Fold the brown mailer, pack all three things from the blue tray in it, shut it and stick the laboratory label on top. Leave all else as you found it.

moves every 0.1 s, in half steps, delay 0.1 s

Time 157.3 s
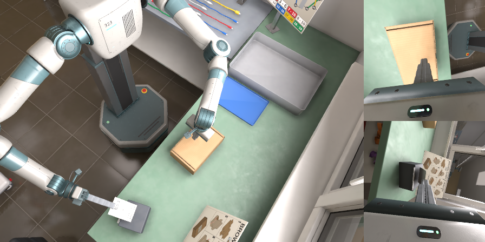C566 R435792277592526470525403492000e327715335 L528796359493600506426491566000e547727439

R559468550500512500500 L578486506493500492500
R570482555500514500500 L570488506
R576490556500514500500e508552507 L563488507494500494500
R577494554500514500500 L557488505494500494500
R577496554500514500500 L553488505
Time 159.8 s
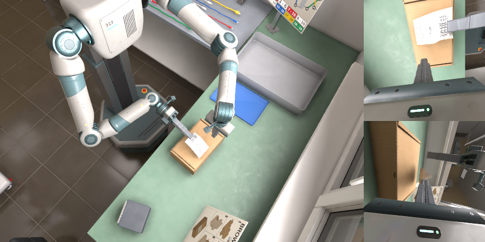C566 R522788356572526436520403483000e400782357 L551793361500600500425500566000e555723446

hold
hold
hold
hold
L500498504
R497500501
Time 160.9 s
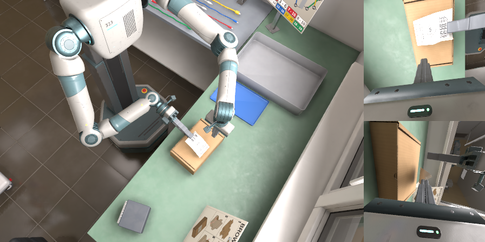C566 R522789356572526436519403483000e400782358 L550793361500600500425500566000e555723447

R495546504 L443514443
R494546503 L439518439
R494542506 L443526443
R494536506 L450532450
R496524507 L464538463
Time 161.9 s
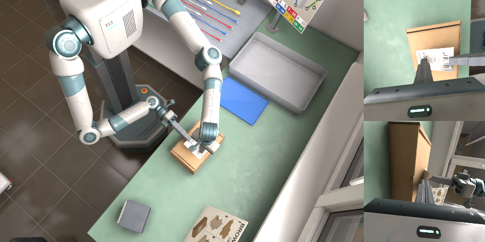C566 R521800357572526436519403483000e397785361 L535805344500600500425500566000e537728429

R491498511 L501510503500500500500
R481498521e492504502
R466500531e480506507
R453506537500500500487e471508511
R448518534
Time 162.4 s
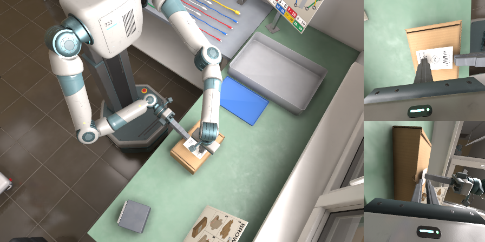C566 R518800360572526436519403483013e395785362 L536805344500600500425500566000e536727429

R448532525 L499508502
R464548509
R481552496 L497508505
R498544487 L487508514
R508528486 L476510525
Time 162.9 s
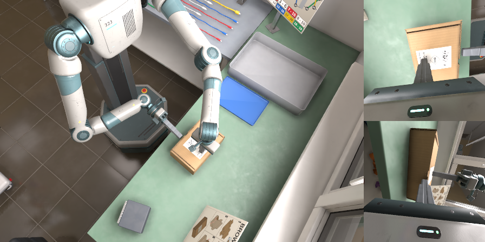C566 R509808364572526436519403483000e387787365 L536805344500600500425500566000e536727429

L460510541
L448510553
L442510556
L442510556
L442510556e521518528
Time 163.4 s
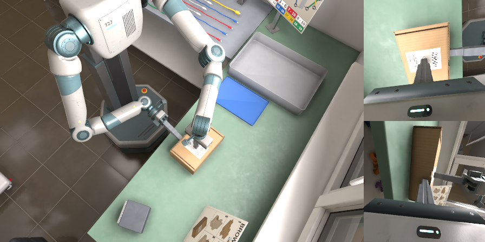C566 R510811362573525436519403483000e387787365 L528806351501600499425502566000e542730435

R504500498 L443510557
L456510544
hold
hold
L491508511
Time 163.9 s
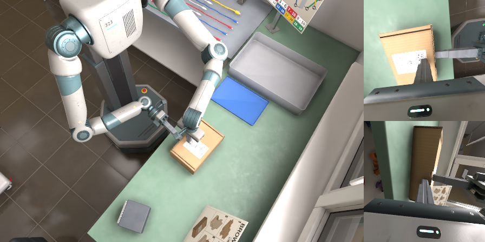C566 R510811362573526436519403483000e387787365 L520806358502600498425503566000e545733440

hold
hold
R497496501 L498480515
R488494500 L506452522502498504540
R467484497504500505500 L527428541501494503540
R444472493508500510540e461474468 L545422566502492501540
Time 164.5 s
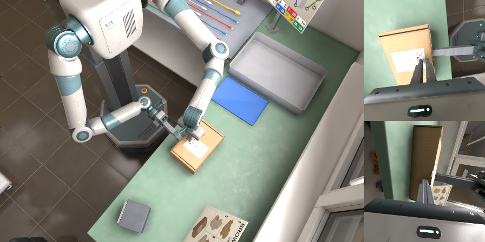C566 R509811362572526436520403483000e386787365 L520802360500600500425501566024e547732441

R429456475518502520540e457456443 L561426594500490500511
R423444453527502530540e460436419 L569432612500488500500
R424436435533500538513e468416400 L577436621502486501500
R425430426538500543500e477400389 L578438624502484501500
R423428425541500545500 L578438624502484501500
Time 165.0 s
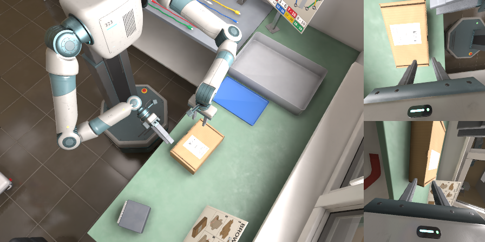C566 R494801352565549442537413467049e378777352 L533787381500600499419501559050e561726458

R426430429539500544500 L573440617502486501500
R445446452529498531500 L552456586502490501500
R468468475515498518500 L527476548
hold
L501496505
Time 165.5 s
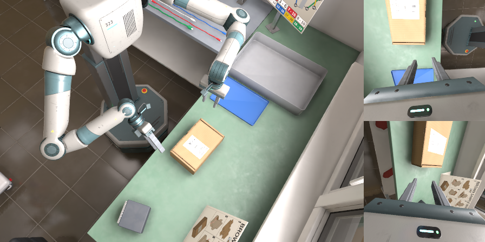C566 R483790341551574455555432451049e374758334 L544778399500600499415500553050e572721479

R500498500500502500500
hold
hold
R498498503500500500500
hold
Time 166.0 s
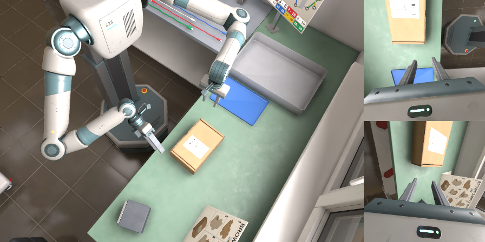C566 R483790340550574455555433451049e375757334 L545778400500600500415500553050e572721480

R499498502
hold
hold
hold
hold
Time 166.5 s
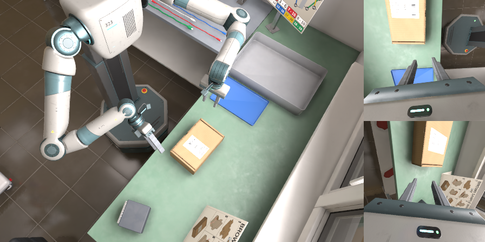C566 R483790340550574456556433451049e375757334 L545778400500600500415500553050e572721480

hold
hold
hold
hold
hold
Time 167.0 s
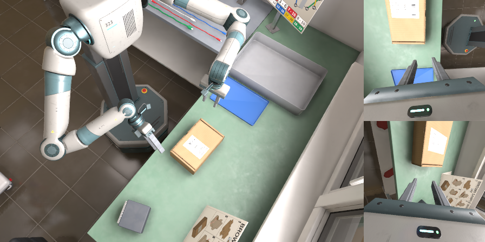C566 R483790340550574456556433451049e375757334 L545778400500600500415500553050e572721480

done
